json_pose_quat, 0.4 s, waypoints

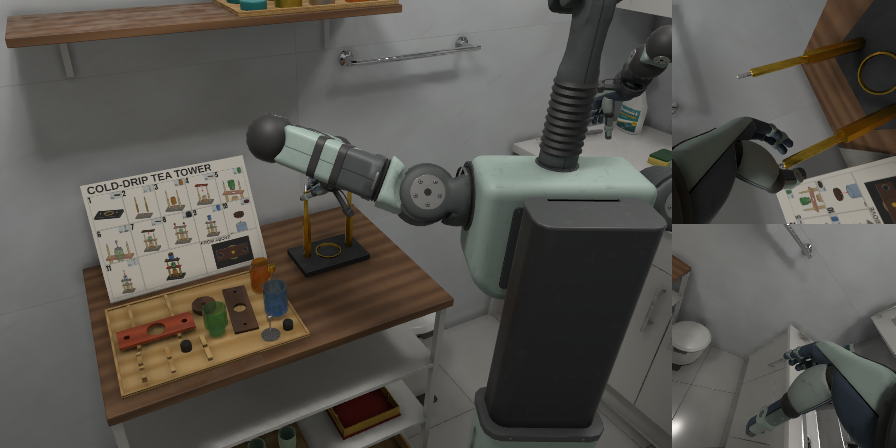R 419 -237 428, 0 0 -100, 100 0 0, 81, tips 13 -10 103, 18 89 104, 3 90 105, -11 90 102. L 470 448 219, 22 76 -61, -96 28 1, 30, tips 12 -18 104, 20 -60 105, 5 -61 105, -8 -33 56. Base. Camera -768 359 879, 85 1 -52, 1 -100 0
{"right": {"position": [0.419, -0.237, 0.428], "rotation": [0.001, -0.707, -0.707, 0.001], "gripper": 0.081, "thumb": [0.013, -0.010, 0.103], "index": [0.018, 0.089, 0.104], "middle": [0.003, 0.090, 0.105], "ring": [-0.011, 0.090, 0.102]}, "left": {"position": [0.470, 0.448, 0.219], "rotation": [0.350, -0.536, 0.721, 0.266], "gripper": 0.030, "thumb": [0.012, -0.018, 0.104], "index": [0.020, -0.060, 0.105], "middle": [0.005, -0.061, 0.105], "ring": [-0.008, -0.033, 0.056]}, "base": [0.000, 0.000, 0.000]}

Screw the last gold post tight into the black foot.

{"right": {"position": [0.418, -0.237, 0.428], "rotation": [0.000, -0.707, -0.707, 0.000]}, "left": {"position": [0.469, 0.450, 0.220], "rotation": [0.148, -0.665, 0.718, 0.143], "middle": [0.006, -0.061, 0.105]}}
